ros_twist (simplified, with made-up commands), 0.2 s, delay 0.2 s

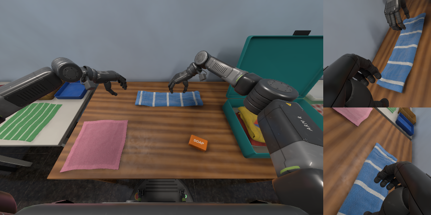R 600 -102 123, 0 0 -100, 3 100 0, 59, tips 15 10 124, 21 84 125, 4 84 125, -13 84 122, -28 87 109. L 519 219 204, 13 -12 -98, -70 70 -17, 40, tips 15 -20 124, 21 -74 125, 4 -75 125, -13 -75 122, -27 -76 110. Base. Head 0 48. Camera 102 1 588, 62 0 -78, 0 -100 0

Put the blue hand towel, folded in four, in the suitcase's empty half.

right_twist: {linear: {x: 0.031, y: 0.000, z: -0.021}, angular: {x: 0.00, y: 0.03, z: 0.00}}
right_gripper: {position: 0.059}
right_thumb: {thumb_x: 0.000, thumb_y: 0.000, thumb_z: 0.000}
right_index: {index_x: 0.000, index_y: 0.000, index_z: 0.000}
right_middle: {middle_x: 0.000, middle_y: 0.000, middle_z: 0.000}
right_ring: {ring_x: 0.000, ring_y: 0.000, ring_z: 0.000}
right_little: {little_x: 0.000, little_y: 0.000, little_z: 0.000}
left_twist: {linear: {x: 0.035, y: 0.000, z: -0.019}, angular: {x: 0.00, y: 0.03, z: 0.00}}
left_gripper: {position: 0.040}
left_thumb: {thumb_x: 0.000, thumb_y: 0.000, thumb_z: 0.000}
left_index: {index_x: 0.000, index_y: 0.000, index_z: 0.000}
left_middle: {middle_x: 0.000, middle_y: 0.000, middle_z: 0.000}
left_ring: {ring_x: 0.000, ring_y: 0.000, ring_z: 0.000}
left_little: {little_x: 0.000, little_y: 0.000, little_z: 0.000}
cmd_vel: {linear: {x: 0.120, y: 0.000}, angular: {z: 0.00}}
head: {pan: 0.00, tilt: 0.00}
